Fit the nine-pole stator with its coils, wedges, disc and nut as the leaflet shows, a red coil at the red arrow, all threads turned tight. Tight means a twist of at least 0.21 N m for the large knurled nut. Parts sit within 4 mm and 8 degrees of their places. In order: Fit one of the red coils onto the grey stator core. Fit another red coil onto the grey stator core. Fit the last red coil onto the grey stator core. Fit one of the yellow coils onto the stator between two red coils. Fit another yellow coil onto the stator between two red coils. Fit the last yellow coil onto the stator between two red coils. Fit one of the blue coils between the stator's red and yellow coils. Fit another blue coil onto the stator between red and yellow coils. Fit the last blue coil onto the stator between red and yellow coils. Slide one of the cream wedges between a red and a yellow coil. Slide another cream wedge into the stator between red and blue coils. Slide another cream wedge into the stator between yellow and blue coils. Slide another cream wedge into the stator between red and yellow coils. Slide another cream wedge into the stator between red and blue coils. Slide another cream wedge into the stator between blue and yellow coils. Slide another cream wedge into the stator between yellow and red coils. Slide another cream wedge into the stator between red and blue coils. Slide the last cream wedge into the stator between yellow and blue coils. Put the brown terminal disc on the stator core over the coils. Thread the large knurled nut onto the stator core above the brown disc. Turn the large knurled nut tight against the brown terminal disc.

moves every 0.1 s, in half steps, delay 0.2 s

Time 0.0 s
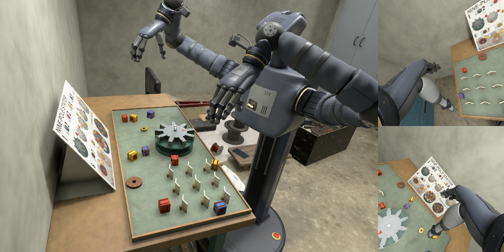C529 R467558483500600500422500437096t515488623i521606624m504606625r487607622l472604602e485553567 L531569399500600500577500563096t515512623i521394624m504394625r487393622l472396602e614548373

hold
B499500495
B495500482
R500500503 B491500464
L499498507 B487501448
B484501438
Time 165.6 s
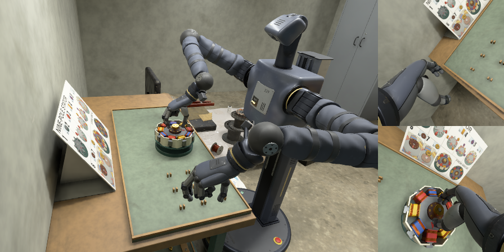C529 R496625477500600501404500471046t514516624i524577625m506577625r490540566l479539560e504551562 L520613363500600500600500495062t515492624i524415625m506415625r490460566l479461560e622572368

R499502502498414499500
R497502500498420499500
R497500500498430499500
R496500499498448499500
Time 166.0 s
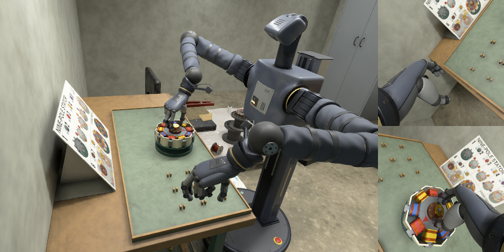C529 R496625477500600501445501417046t514516624i524577625m506577625r490540566l479539560e504556576 L520613364500600500600500495062t515492624i524415625m506415625r490460566l479461560e622572368

R498500499498474499500
hold
hold
Rt501503500i500496500m500497500
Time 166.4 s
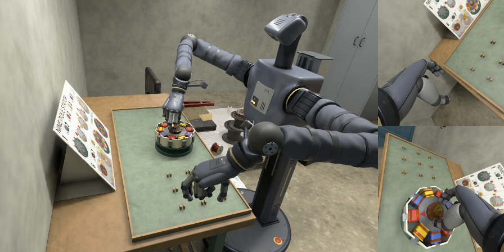C529 R495626477500600500473500404046t514516624i524577625m506577625r490540566l479539560e504559578 L520613364500600500600500495062t515492624i524415625m506415625r490460566l479461560e622572368

R499502502t501505500i500495500m500496500e501494498
Ri500495500m500496500
Rt500504500i500495500m500496500
Rt500504500i500495500m500496500
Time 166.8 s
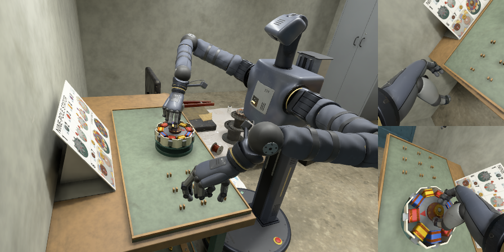C529 R495626477500600500473500404037t515520624i524573625m506573625r490540566l479539560e504558578 L520613364500600500600500495062t515492624i524415625m506415625r490460566l479461560e622571368

Ri500495500m500496500
Rt500504500i500494500m500496500
Rt500504500i500494500m500496500
Rt500504500i500499500m500496500
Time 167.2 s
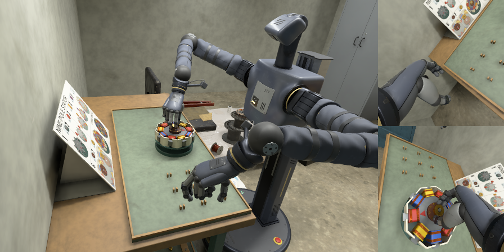C529 R495626477500600500473500404028t515524624i524567626m506568625r490540566l479539560e504558578 L520613364500600500600500495062t515492624i524415625m506415625r490460566l479461560e622571368

R500500500500504500500t500499500m500496500
R500502500500526500500t500505499i499495499m500499500
R502502501500552500500t501512497i499491498m500496498r500500498l500500498
R502500501500574500500t501516496i499490497m500495497r500500497l501500497e497490472
R500500500500586500500t502516496i498490497m500493497r500500497
